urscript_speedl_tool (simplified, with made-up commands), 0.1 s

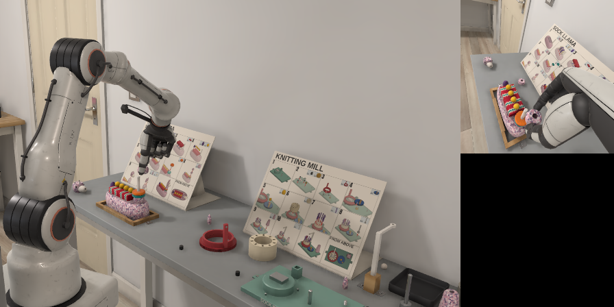R -280 528 1579, -27 96 -2, 1 3 100, 18, tips 21 39 177, 21 93 178, 9 63 89, -14 60 80, -31 60 72. Base. Camera 1552, 1 29 96, 100 -3 0

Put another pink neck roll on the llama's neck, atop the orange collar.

speedl(in_tool([0.021, 0.047, 0.089, 0.10, -0.05, -0.11]), a=5)
rq_move(250)
set_thumb([0.000, 0.000, 0.000])
set_index([0.000, 0.000, 0.000])
set_middle([0.000, 0.000, 0.000])
set_ring([0.000, 0.000, 0.000])
set_little([0.000, 0.000, 0.000])
set_base([0.000, 0.000, 0.00])
